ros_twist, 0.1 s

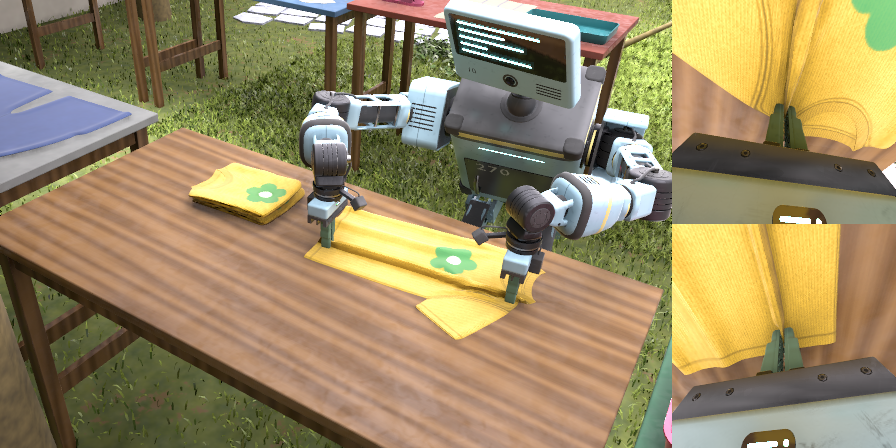R 658 -300 14, 0 1 -100, 100 0 0, 4. L 660 124 14, 1 0 -100, -100 -1 -1, 4. Base. Camera 1807 247 881, -76 -35 -54, -43 90 3

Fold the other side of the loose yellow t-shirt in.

right_twist: {linear: {x: -0.008, y: 0.000, z: 0.021}, angular: {x: -0.06, y: 0.02, z: 0.00}}
right_gripper: {position: 0.006}
left_twist: {linear: {x: -0.009, y: 0.000, z: 0.021}, angular: {x: 0.00, y: 0.00, z: 0.00}}
left_gripper: {position: 0.000}
cmd_vel: {linear: {x: 0.000, y: 0.000}, angular: {z: 0.00}}
